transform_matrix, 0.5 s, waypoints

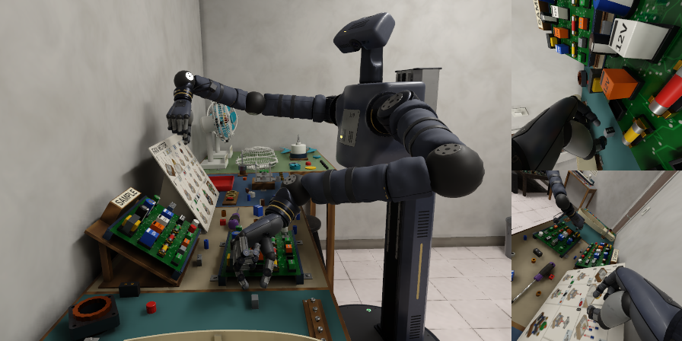R 646 -101 263, 0 0 -100, 18 98 0, 8, tips 15 31 124, 15 63 126, 7 44 74, -10 40 66, -21 39 59. L 511 451 41, 8 70 -71, -99 11 0, 10, tips 15 -29 124, 15 -65 126, 7 -44 74, -10 -40 66, -22 -39 59. Base. Camera 594 1065 401, -15 -97 -21, -99 16 -3
right matrix: -0.985 0.175 -0.003 0.646 0.175 0.985 0.000 -0.101 0.003 -0.001 -1.000 0.263; gripper: 0.008; thumb: 0.015 0.031 0.124; index: 0.015 0.063 0.126; middle: 0.007 0.044 0.074; ring: -0.010 0.040 0.066; little: -0.021 0.039 0.059
left matrix: -0.079 -0.994 0.082 0.511 -0.702 0.114 0.703 0.451 -0.708 -0.002 -0.707 0.041; gripper: 0.010; thumb: 0.015 -0.029 0.124; index: 0.015 -0.065 0.126; middle: 0.007 -0.044 0.074; ring: -0.010 -0.040 0.066; little: -0.022 -0.039 0.059
base: 0.000 0.000 0.000

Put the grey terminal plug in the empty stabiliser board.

right matrix: -0.983 0.184 -0.003 0.645 0.184 0.983 0.003 -0.101 0.003 0.003 -1.000 0.263; middle: 0.006 0.044 0.074; little: -0.021 0.039 0.060
left matrix: -0.068 -0.996 0.059 0.511 -0.704 0.089 0.704 0.469 -0.707 0.006 -0.708 0.015; gripper: 0.009; thumb: 0.015 -0.029 0.125; index: 0.015 -0.064 0.125; little: -0.021 -0.039 0.059
base: 0.000 0.000 -0.001
